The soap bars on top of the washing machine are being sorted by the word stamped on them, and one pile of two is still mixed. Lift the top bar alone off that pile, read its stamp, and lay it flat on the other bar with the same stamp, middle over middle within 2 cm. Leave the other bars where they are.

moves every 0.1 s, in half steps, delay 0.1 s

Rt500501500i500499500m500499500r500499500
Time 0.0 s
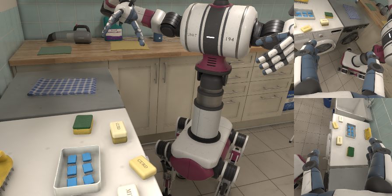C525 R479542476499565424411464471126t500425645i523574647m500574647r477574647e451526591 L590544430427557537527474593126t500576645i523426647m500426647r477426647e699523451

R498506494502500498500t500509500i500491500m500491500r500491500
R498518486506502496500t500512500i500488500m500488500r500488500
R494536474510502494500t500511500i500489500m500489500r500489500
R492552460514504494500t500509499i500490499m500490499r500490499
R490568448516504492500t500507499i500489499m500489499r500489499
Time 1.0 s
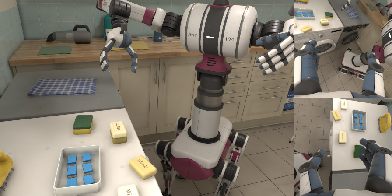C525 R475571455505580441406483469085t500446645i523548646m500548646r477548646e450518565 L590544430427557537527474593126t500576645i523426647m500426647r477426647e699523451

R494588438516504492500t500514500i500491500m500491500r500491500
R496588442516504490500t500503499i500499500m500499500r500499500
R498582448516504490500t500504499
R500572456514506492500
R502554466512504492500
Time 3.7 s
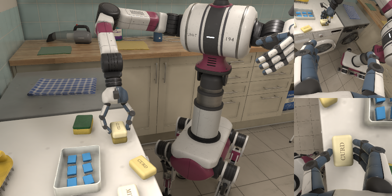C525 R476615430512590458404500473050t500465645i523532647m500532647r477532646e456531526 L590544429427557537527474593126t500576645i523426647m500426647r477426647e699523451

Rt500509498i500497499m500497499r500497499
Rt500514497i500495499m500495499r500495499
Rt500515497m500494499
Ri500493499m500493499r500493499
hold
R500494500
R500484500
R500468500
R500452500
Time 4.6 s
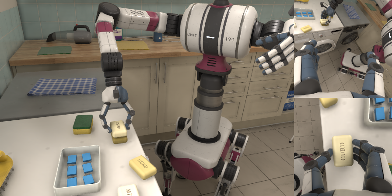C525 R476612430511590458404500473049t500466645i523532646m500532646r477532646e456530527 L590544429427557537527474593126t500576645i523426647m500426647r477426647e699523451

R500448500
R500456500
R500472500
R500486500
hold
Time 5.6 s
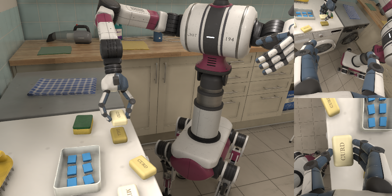C525 R478602426513590459405500469048t500466645i523532646m500532646r477532646e457526526 L590544430427557537527474593126t500576645i523426647m500426647r477426647e699523451

R534496436498484500500
R540496426498482500500
R542498422500482500500
R544500422500482502500
R544502422498482502500
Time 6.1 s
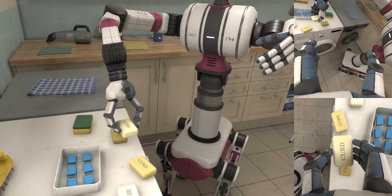C525 R487602408519590461411500455048t500466645i523532646m500532646r477532646e468533508 L590544429427557537527474593126t500576645i523426647m500426647r477426647e699523451

R542506422498482500500
R540514424500484500500
R536526432500484502500
R530536444498486502500
R518544466498490500500
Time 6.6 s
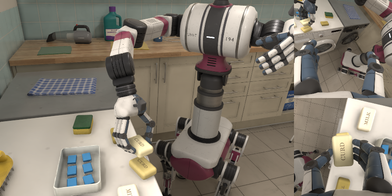C525 R498608389526590465419500441048t500466645i523532646m500532646r477532646e492546489 L590544429427557537527474593126t500576645i523426647m500426647r477426647e699523451

R508546482
R502536492
R500522496
R498510498
hold
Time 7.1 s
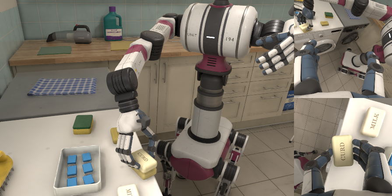C525 R498615388526590465420500440048t500466645i523532646m500532646r477532646e505553484 L590544430427557537527474593126t500576645i523426647m500426647r477426647e699523451

R500500500500500502500
hold
hold
hold
R500502500t500507499i500496500m500496500r500496500
Rt500501500i500499500m500499500r500499500
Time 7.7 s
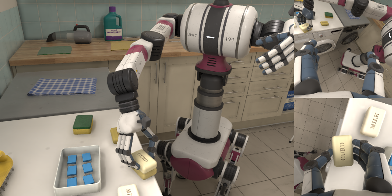C525 R498615388525590465420499440049t500466645i523532647m500532647r477532647e505553484 L590544430427557537527474593126t500576645i523426647m500426647r477426647e699523451

R500502500t500498500i500502500m500502500r500502500e508504498
Rt500497500i500503500m500503500r500503500
Rt500496500i500504500m500504500r500504500
R498498500t500492500i500508500m500508500r500508500e490496502
R496486502500504500500t500485500i500515500m500515500r500515500e446478520
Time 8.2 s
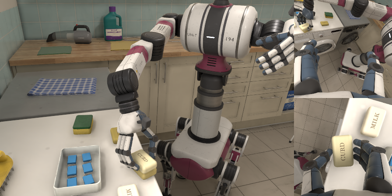C525 R498615388525590465420499440058t500461645i523536647m500536647r477536647e505553484 L590544429427557537527474593126t500576645i523426647m500426647r477426647e699523451

R494470508500510500500t500484500i500516500m500516500r500516500e416462532
R494450522500516498500t500488500e404442542
R498430532500520498500
R508428548500522500500
R518438562500524500500
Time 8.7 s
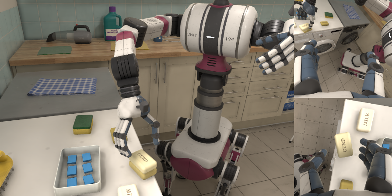C525 R498602394519590461412499453088t500447645i523552647m500552647r477552647e483537495 L590544429427557537527474593126t500576645i523426647m500426647r477426647e699522451

R522458576500524498500
R522474580500522498500
R518486566502518498500
R512494546502514498500
R506498524
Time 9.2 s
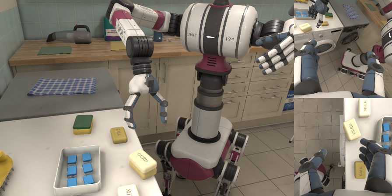C525 R503595411512590458404499471088t500446645i523552647m500552647r477552647e471521509 L590544430427557538527474593126t500576645i523426647m500426647r477426647e699522451

R502500510502502500500
hold
hold
hold
hold
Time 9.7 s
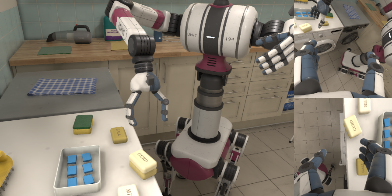C525 R503595413512590458404499472088t500446645i523552647m500552647r477552647e471520509 L590544430427557537527474593126t500576645i523426647m500426647r477426647e699522451

hold
hold
hold
hold
hold
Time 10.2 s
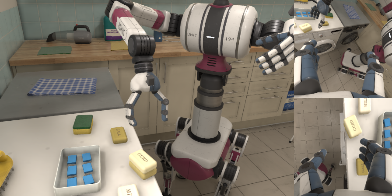C525 R503595413512590458404499471088t500446645i523552647m500552647r477552647e471520509 L590544430427557537527474593126t500576645i523426647m500426647r477426647e699522451

hold
hold
hold
hold
hold
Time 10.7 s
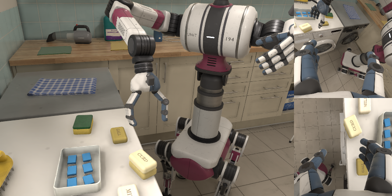C525 R503595413512590458404499471088t500446645i523552647m500552647r477552647e471520509 L590544430427557537527474593126t500576645i523426647m500426647r477426647e699522451

done
